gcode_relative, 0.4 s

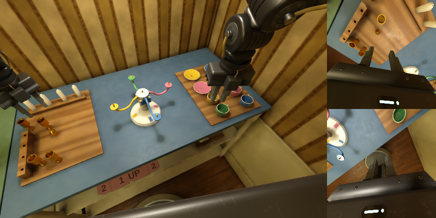R 410 -235 1011, 0 0 -100, -14 -99 0, 22. L 508 381 950, 0 0 -100, 73 -68 0, 44. Base. Camera 122 -11 1379, 59 -9 -80, -16 -99 0

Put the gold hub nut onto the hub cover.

T2 G91 G1 X-3.8 Y25.7 Z-70.6 A-0.2 B0.0 C11.6 S43.6
